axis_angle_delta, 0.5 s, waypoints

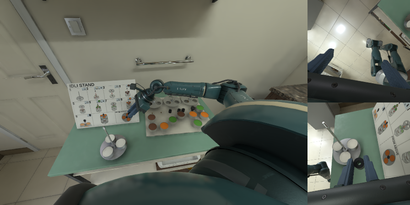R 480 -156 191, 25 66 -71, 94 -35 0, 23. L 277 401 502, 0 0 -100, 0 -100 0, 110. Base. Head -34 41. Camera 99 -47 597, 62 -42 -66, -56 -83 0

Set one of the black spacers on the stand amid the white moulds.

right position: -2.9 12.4 5.1; rotation: -0.04 -0.01 1.00 5.3; gripper: 0.0
head: 0.1 0.0
